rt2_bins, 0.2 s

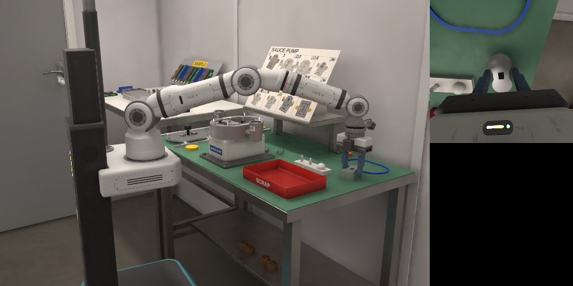R 676 -418 30, 0 0 -100, 30 -95 0, 47. Base. Camera -307 -1525 529, 38 89 -27, 92 -40 -2

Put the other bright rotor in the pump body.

0 128 128 126 128 128 128 196 128 128 128
